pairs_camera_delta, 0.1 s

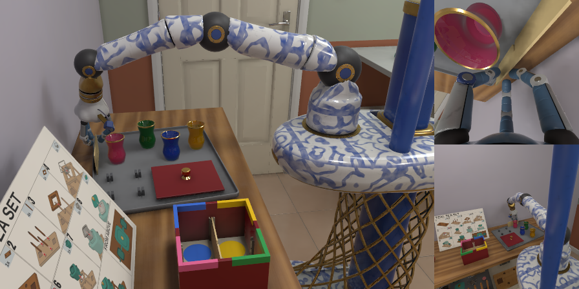R -363 -18 1172, -17 74 65, -97 1 -26, 16, tips 0 -21 146, 12 7 147, -12 7 146. Base. Camera 584, 0 -89 -46

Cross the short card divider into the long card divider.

position x=+1 y=+1 z=+1 grip=+1 thumb thumb_x=+0 thumb_y=-1 thumb_z=+0 index index_x=+0 index_y=+0 index_z=+0 middle middle_x=+0 middle_y=+0 middle_z=+1 | base forward=+0 left=+0 turn_left=+0.0
